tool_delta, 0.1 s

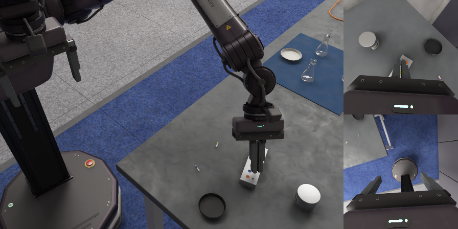R -238 421 474, 0 100 0, -81 0 -58, 110. L 205 668 461, 3 82 -57, -100 0 -5, 3. Camera 715, 0 72 69, 100 0 0

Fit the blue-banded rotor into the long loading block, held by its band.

R500500500500500500500 L498500504500500500497
